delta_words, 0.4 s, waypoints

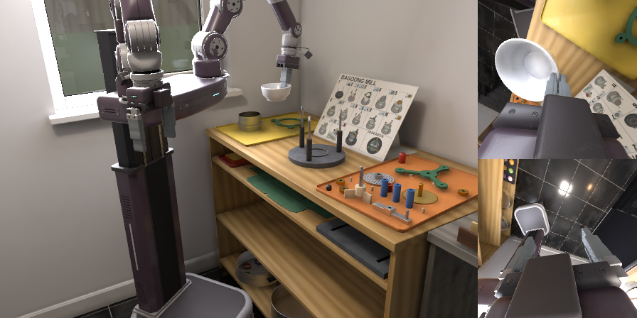R -204 273 855, 0 100 0, -48 0 -88, 94. L 177 319 1643, -15 98 -14, 69 21 69, 6. Base. Camera 572, -2 36 93, 100 5 0

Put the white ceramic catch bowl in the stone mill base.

R away 1 tipaway 0 L right 68 up 16 near 74 tipnear 1 cw 2 close 5 B500500500
